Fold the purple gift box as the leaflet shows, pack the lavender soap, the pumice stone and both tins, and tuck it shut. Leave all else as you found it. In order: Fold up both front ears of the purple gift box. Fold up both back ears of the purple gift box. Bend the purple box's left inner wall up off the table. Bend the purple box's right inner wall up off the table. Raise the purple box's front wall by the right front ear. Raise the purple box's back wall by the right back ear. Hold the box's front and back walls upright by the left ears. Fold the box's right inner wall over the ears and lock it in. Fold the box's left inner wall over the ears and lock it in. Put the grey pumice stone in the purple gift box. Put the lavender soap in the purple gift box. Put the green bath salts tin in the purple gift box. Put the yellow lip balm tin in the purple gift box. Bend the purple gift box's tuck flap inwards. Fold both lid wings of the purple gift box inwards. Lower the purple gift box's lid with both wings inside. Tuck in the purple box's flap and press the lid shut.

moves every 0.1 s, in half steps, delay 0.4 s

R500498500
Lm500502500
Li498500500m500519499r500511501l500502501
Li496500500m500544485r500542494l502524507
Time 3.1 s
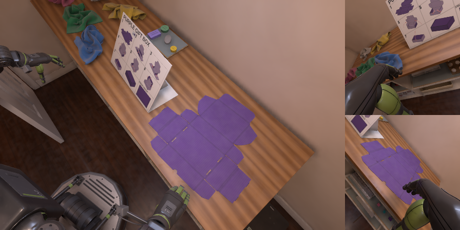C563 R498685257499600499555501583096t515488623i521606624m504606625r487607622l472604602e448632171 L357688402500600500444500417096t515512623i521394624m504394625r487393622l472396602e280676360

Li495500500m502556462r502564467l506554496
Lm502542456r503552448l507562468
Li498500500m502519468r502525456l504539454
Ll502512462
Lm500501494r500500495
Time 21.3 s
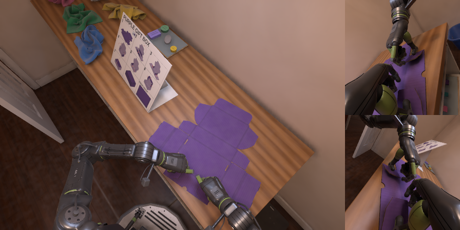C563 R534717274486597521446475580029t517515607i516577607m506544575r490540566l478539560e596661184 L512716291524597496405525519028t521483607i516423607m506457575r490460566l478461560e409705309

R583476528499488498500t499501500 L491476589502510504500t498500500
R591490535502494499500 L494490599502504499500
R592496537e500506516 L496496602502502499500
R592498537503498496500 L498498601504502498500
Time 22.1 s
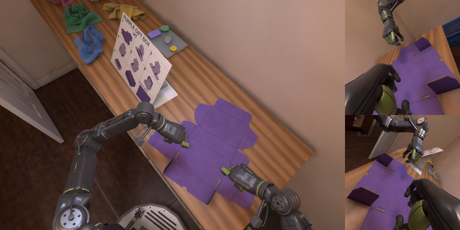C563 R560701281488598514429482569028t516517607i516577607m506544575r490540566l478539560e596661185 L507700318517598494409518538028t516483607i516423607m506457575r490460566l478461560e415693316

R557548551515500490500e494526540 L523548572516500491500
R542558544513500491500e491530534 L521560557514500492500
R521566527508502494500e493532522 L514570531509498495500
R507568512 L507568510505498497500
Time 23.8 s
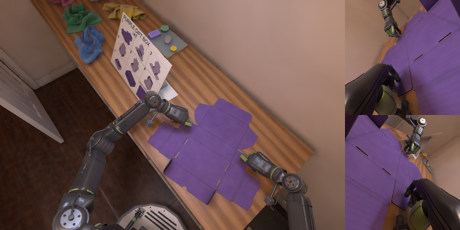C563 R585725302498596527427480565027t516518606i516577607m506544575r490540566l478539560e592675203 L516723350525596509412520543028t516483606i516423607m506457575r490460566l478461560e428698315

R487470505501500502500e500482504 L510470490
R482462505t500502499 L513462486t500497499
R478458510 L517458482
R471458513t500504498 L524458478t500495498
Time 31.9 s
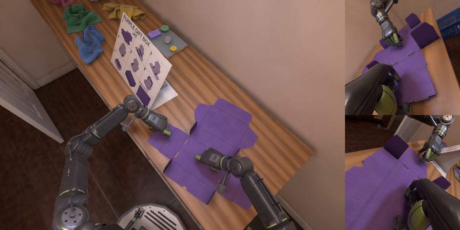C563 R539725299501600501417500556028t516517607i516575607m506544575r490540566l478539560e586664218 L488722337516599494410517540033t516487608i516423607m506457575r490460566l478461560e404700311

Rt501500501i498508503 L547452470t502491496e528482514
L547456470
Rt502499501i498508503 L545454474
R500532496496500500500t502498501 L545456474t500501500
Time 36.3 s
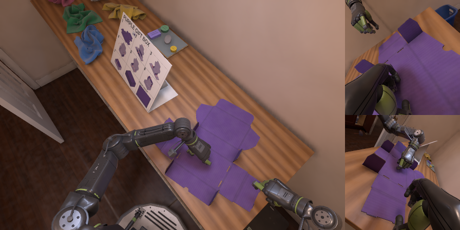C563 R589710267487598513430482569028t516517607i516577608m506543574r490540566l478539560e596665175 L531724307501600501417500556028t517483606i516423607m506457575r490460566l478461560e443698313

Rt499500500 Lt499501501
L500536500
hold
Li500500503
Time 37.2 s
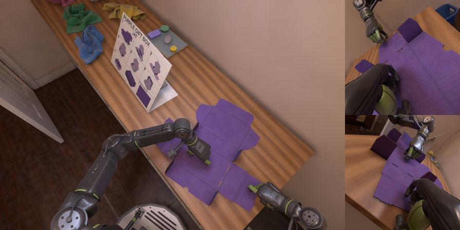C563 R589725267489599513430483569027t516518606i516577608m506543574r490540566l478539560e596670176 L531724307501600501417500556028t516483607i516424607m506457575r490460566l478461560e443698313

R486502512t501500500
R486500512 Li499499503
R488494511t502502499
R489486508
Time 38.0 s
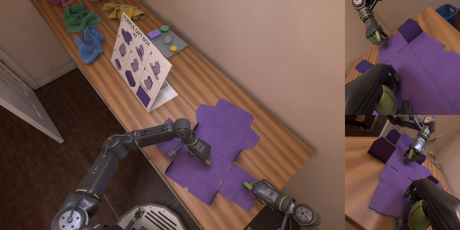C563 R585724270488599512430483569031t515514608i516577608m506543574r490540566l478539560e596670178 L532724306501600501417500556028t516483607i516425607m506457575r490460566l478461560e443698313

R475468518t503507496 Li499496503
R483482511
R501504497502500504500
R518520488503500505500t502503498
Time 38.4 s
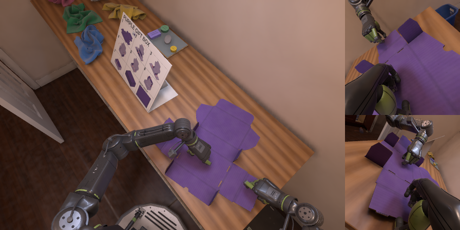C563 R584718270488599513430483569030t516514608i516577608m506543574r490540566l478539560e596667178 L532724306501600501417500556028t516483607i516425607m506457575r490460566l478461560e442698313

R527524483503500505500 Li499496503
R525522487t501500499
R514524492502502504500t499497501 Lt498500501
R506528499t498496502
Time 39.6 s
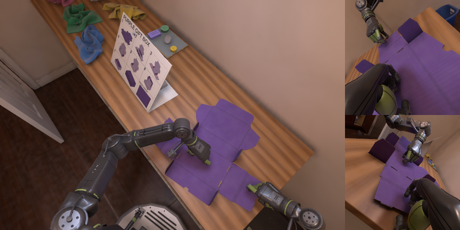C563 R587724268484597516430478568027t516517607i516577608m506543574r490540566l478539560e596671176 L531724307501600501417501556027t516482606i516424607m506457575r490460566l478461560e442698313

R478502519497500499500
R476494520497498499500t501505498 Li498493504
R472480520t501507498 Lt498500500
R466464525t501508497 Li498492504
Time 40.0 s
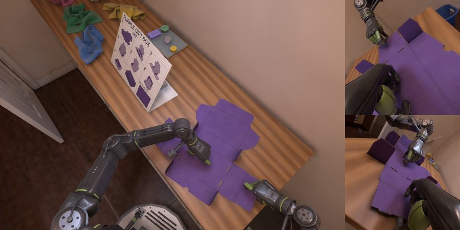C563 R584724270487598514430481569031t515514608i516577608m506543574r490540566l478539560e596669177 L532724306501600501417500556028t516483607i516425607m506457575r490460566l478461560e443698313

R462456527t501509497
R459452529t501509496 Li498490504
R455454531t501509496 Lt501500500
R467448527t500504498 Li498490504
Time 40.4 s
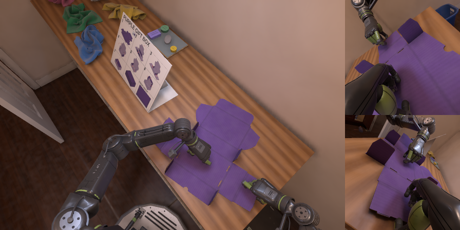C563 R583722271489598513430483569033t515512608i516577608m506543574r490540566l478539560e596668178 L532724307501600501417500556027t515483607i516426607m506457575r490460566l478461560e442698313

R466448525e498472522 Lt501502501i498490504
R461452530t500499500e496468527
R454456533t500498501 Lt502502501
R451464535498500501500t500497501 Li498489504
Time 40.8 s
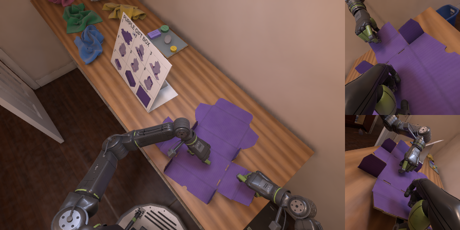C563 R574711277488598513429483569023t517522605i516577608m506543574r490540566l478539560e596664183 L531724307502600500417501556026t514482606i516425607m506457575r490460566l478461560e442699313

R448472539t500497501 Lt502503501
R452476537t500497501
R460474531 Lt503503501i498488504
R479462516
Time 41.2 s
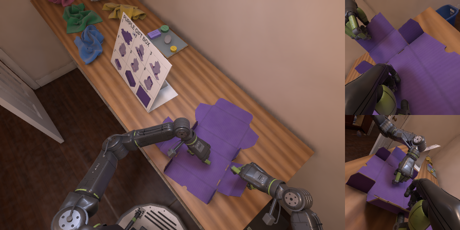C563 R565700283488598513429482569024t516521605i516577608m506543574r490540566l478539560e595658189 L531724307502600501417501556026t515482606i516425607m506457575r490460566l478461560e442698313

R504446500t500499500e496474497 Lt503503501i497488504
R514452492 Li497488504
R512476496
Lt503503501
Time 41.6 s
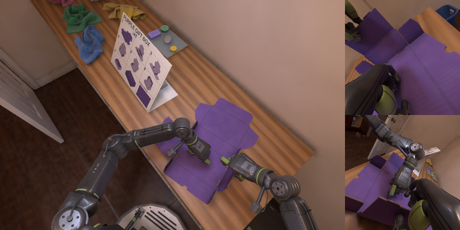C563 R556695289488599512429483569027t516517606i516577608m506543574r490540566l479539560e594656195 L532724307502600501418501557027t515482606i516425607m506457575r490460566l478461560e443698313

Lt504504501
R501502502t500501500 Li497488504
Rt500500501i500501502m500500501
Rt501496508i500507510m499501512
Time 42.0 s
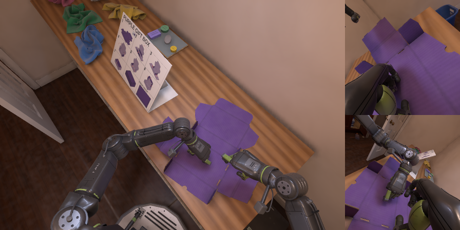C563 R557687288488598512430483569028t516517607i516577608m506543574r490540566l479539560e593652195 L532724307502600501418501557027t515482606i516424607m506457575r490460566l478461560e443698313

Rt502486515i502518516m499514535 Li497489505
Rt500477515i504524513m499537546
Rt498476508i507520506m501558537
Rt500484502i503509501m501549517 Lt504504502
Rt499493500i504503500m501527503
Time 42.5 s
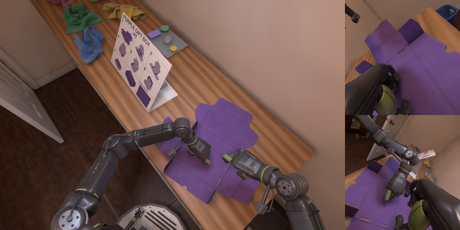C563 R557687288488598512430483569030t516516609i516579611m506543577r490540566l479539560e593652195 L532724307502600501418501557028t516482606i516423607m506457575r490460566l478461560e443698313

Rt499497500m501511500
Ri502501500m500504500 Lt504504501
hold
R489504483501498493500t500511501i500485501m500489499
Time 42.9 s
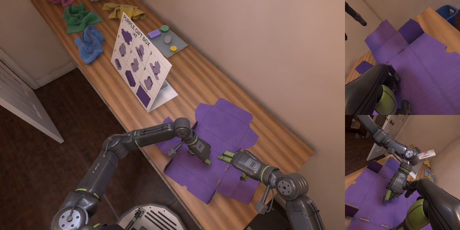C563 R557687288488598512430483569095t516490623i522605624m506595626r490540566l479539560e593652195 L532724307502600501418501557028t516483606i516423607m506457575r490460566l478461560e443698313

R467512452502494478500t500517501i500488501
R451516429503490471500i500488500m500489500e500476450
R445516423503488467500t500513500i500490499m500487500 Li498489504
R447522426502488470500t500514500i500488500m500488500
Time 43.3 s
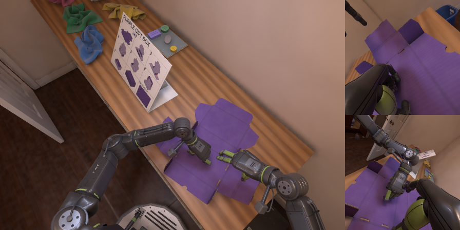C563 R557687288488598512430483569096t515488623i524606624m506606626r490540566l479539560e593652195 L532724307502600501418501557028t516483607i516423608m506457575r490460566l478461560e443698313

R453536434501490472500t500515500i500487500m500488500
R466546450500492479500t500513500i500487500m500488500
R480548472501496488500t500510500i500488500m500488500e500500491 Lt503503501
R492552489499498494500i500495500m500489500
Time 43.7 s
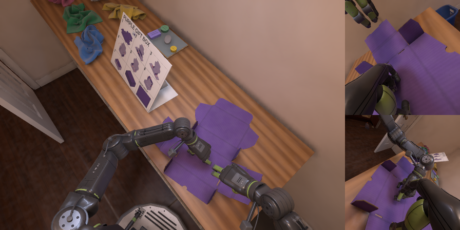C563 R547690273509598515422498563066t515507624i524587625m506589625r490540566l479539560e593647183 L532724307502600501418501557028t516483607i516423608m506457575r490460566l478461560e443698313

R499552498t500501500i500496500m500495500
R501554502i500500501m500499500
R501552502t500507498i500495499m500497499r500500499l500500499
R501540502t500502500i500498500m500498500r500501500l501500500
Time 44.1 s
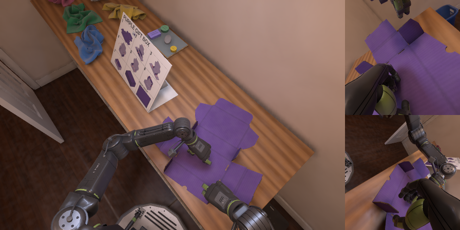C563 R541698263521596517420507559038t515521624i524573625m506576625r490540566l479539560e593647181 L532724307502600501418501557028t516483607i516423608m506457575r490460566l478461560e443698313

R502520504t500509499i499495499m500495499r500501499l500500499
Rt500497501i500501500m500501500r500500501l501500500
Rt500498500i500501500m500501500
Rt500496501m500502501
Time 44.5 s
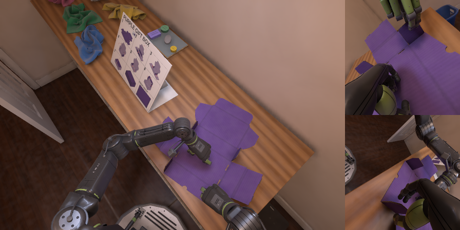C563 R541711263522596516420509559028t515526624i524569625m506569625r490540566l478539559e594651182 L532724307502600501418501557028t516483607i516423608m506457575r490460566l478461560e443698313

hold
hold
R503500505
R504502507
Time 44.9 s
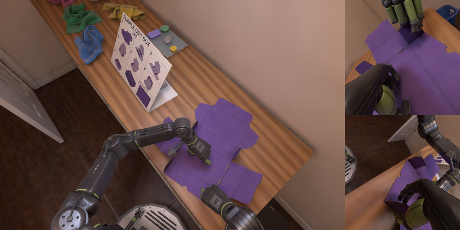C563 R541712263522596516420509559027t515526624i523568625m506569625r490540566l479539559e594652183 L532724307502600501418501557028t516483607i516423608m506457575r490460566l478461560e443698313

hold
hold
R501500502t500502500m500499500 Li498490504
R499498503t500504499m500498499
R498496501t500509498i500497500m500496499r500501498l500500499
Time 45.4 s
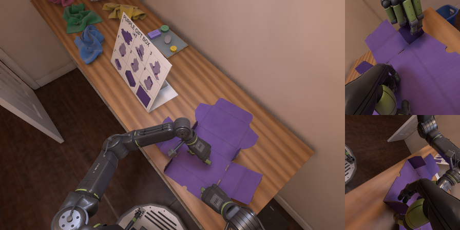C563 R541712263522596516420508559029t515525625i523569625m506569625r490540566l479539559e594652183 L532724307502600501418501557028t516483607i516423608m506457575r490460566l478461560e443698313

Rt500505500i500496500m500495500r500501500l499500500
Ri500496500r500500501
Rt500501501i500496500m500496500r500500501l500500501
Rt500503500i500496500m500495500 Lt502503501
Rt500504500i500496500m500495500
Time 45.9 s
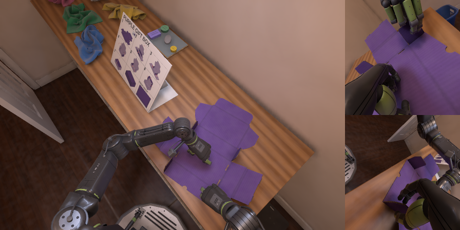C563 R541712263522596516420509559021t515531623i523567625m506566625r490540565l479539559e594652183 L532724307502600501418501557028t516483607i516423608m506457575r490460566l478461560e443698313

Rt500504500i500496500m500496500
Rt500504500i500496500m500495500
Rt500504500i500496500m500495500
Rt500504500i500495500m500495500
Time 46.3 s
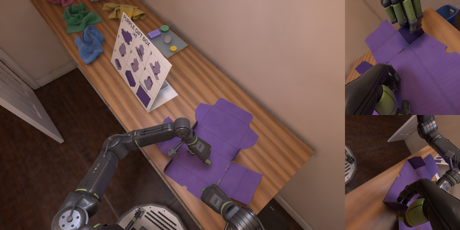C563 R541712263522596516420509559012t515534624i523562625m506560625r490541566l479539560e594652183 L532724307502600501418501557028t516483607i516423608m506457575r490460566l478461560e443698313

Rt499504500i500495500m500495500
Rt499500500i500495500m500500499
Rt500502499i500498500m500499499
Rt501508497i499498499m500497498r500500499l500500499
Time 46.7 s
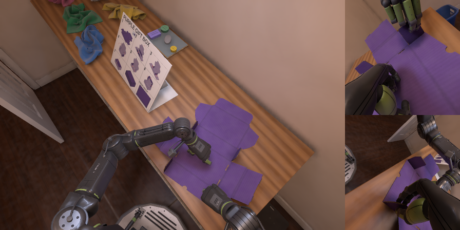C563 R541712263522596516420508559002t515538625i524557625m506555625r490541566l479539560e594652183 L532724307502600501417501556028t516483607i516423608m506457575r490460566l478461560e443698313

Rt502515495i499496498m500493498r500500497l501500497
Rt502517494i498494497m499492497
R503500505m499492496r500500497
R510496510495500503500i499493497r500500497l501500498
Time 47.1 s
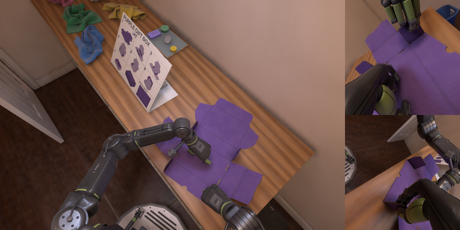C563 R541712263522596516420509559000t515538624i524554626m506554625r490541566l479539560e594652183 L532724307502600501417501556028t516483607i516423608m506457575r490460566l478461560e443698313

R517488518489500508500r500500497l500500498
R521486527485500510500t501515494r500500497l500500498e498492522 Lt502502501
R527488533483500511500i498494498m499492496r500500497l500500498e497492529
R532490538482500512500
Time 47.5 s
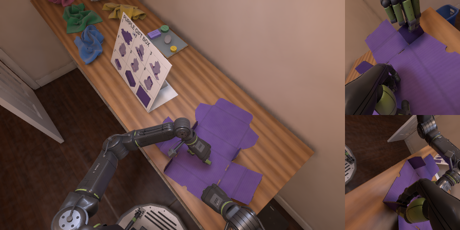C563 R541711264521597515419509559000t516540624i523553625m506553625r490540563l479539556e594652184 L532724307502600501417501556028t516483607i516423608m506457575r490460566l478461560e443698313

R535494545481500515500r500501497l500501498 Li498491504
R537502548479500516500 Lt502503502
R538510550477500517500t498514495l500501498
R534520547476500515500i499493497m500491495r499501499
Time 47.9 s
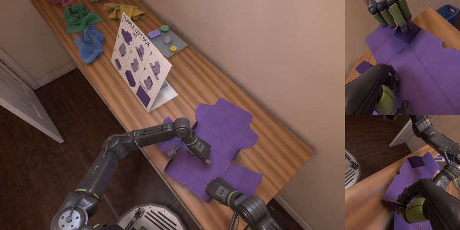C563 R545709268513599503419509557000t517540624i524554625m506553625r490540559l479539554e594651189 L532724307502600501417501556028t515483607i516423607m506457575r490460566l478461560e443698313

R531526545476500515500
R528530539478500514500e483522561
R524532532480500513500t497514495r500501499l500501499e482520555 Lt501503502
R518522520489500508500 Li498492504
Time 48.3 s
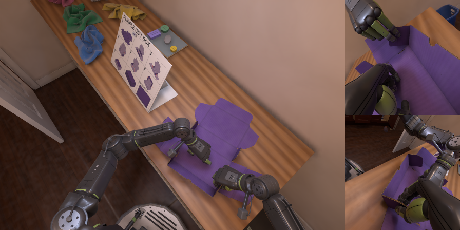C563 R551710277500599486417508556000t517540624i523554625m506553625r490541557l479541552e592654201 L532724307502600501417501556028t515483607i516423607m506457575r490460566l478461560e443698313

hold
hold
Rt498511496i499496499m499494497
Rt499504499i500499500m500498499 Lt500503502
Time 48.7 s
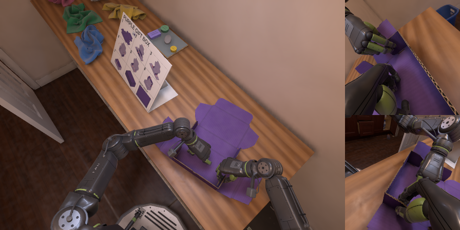C563 R555714282492596473417508555000t517540624i524553625m507553625r490542556l478541551e589658211 L532724307502600501417501556028t515483607i516423607m506457575r490460566l478461560e443698313

Rt500499500i500501500m500501500
Rt500497500i500503500m500503500
Rt500495500i500505500m500505500
Rt499488500i500512500m500513500r500500503l500499504
R501502502t498490500i500509500m500510500r500499504l500499503 Lt499503502
Rr500498507l501498506 Li498493504
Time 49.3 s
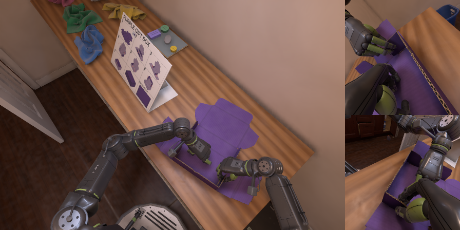C563 R555714283491596473417508555001t517538625i524555625m507554625r490542556l478542551e589658212 L532724307502600501417501556028t515483607i516423608m506457575r490460566l478461560e443698313

Rt499498500r500499504l500500503
Rr500500504l500500503
R501492502t500498500i500503500m500503500r500500502l500500502
R502458504r500500502
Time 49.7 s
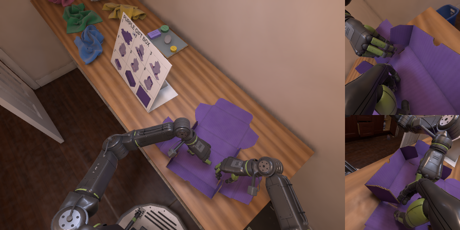C563 R555715283491596473417508555023t516528625i524565625m507566625r490541560l478540554e589659212 L532724307502600501417501556028t515483607i516423608m506457575r490460566l478461560e443698313

R506422508r500500502
R518416525504500495500r500500502l501500501e486458512 Lt498503502
R530430543510500490500r500499501
R542458561517500484500 Lt498502502
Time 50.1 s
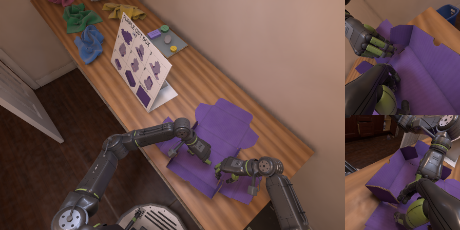C563 R556711283491596473417508555027t515526625i524568625m507568625r490541564l478540558e589657212 L532724307502600501417501556028t515483607i516423608m506457575r490460566l478461560e443698313

R551482575521500480500l500499501
R554494580523500479500e472492545 Li499493504
R552502576521500480500
R542520561517500482500
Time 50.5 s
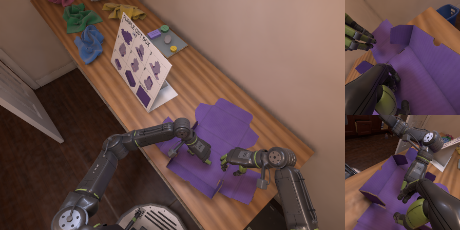C563 R560697290496598478417509555028t515526624i524568625m507569625r490540566l479540559e586651215 L532724307502600501417501556028t515483607i516423608m506457575r490460566l478461560e443698313

R529540541511500487500
R517550523508500494500
R507554510
R504554503
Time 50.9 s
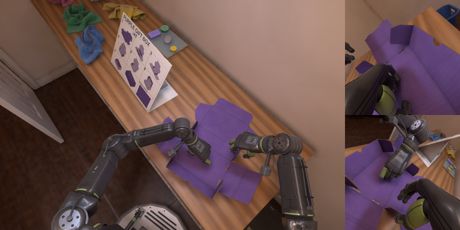C563 R572697308513599495419513557028t515525624i524568625m507569625r490540566l479539560e579650226 L532724307502600501417501556028t515483607i516423608m506457575r490460566l478461560e443698313

R503550501e504518500
R502532499
hold
R501500502
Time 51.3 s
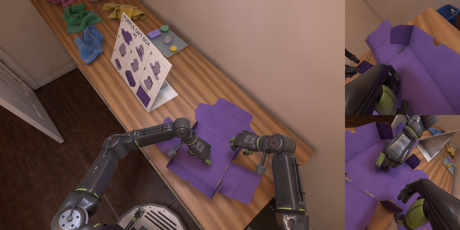C563 R575708311515599498419514557028t515525624i524568625m507569625r490540566l479539560e580656227 L532724307502600501417501556028t515483607i516423608m506457575r490460566l478461560e443698313

hold
Rt500501500
R503502501t500505499i499498500m499498500l500500499
Rt500505500i500496500m499495500l501500500
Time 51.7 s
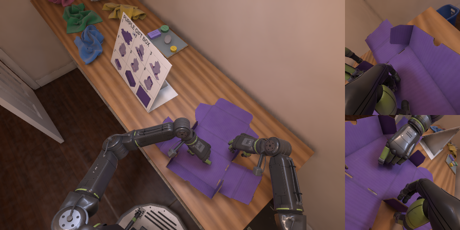C563 R575712311515599498419514557028t515525624i524568625m507569625r490540566l479539560e580657227 L532724307502600501417501556028t515483607i516423608m506457575r490460566l478461560e443698313

Rt500505500i500495500m500495500
Ri500495500m500495500 Li499494504
Rt500504500i500495500m500495500
Rt500504500i500495500m500495500
Rt500504500i500495500m500495500
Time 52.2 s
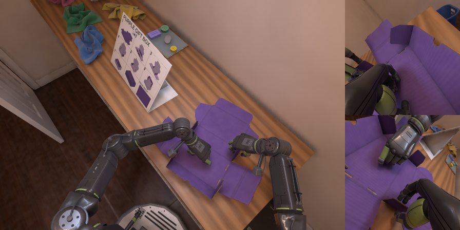C563 R575712311515599498419514557020t515530624i524565625m506565625r490540566l479539559e580658227 L532724307502600501417501556028t515483607i516423608m506457575r490460566l478461560e443698313

Rt499504500i500495500m500495500
Rt499504500i500495500m500495500
Rt500504500i500495500m500495500
Rt500505500i500495500m500495500
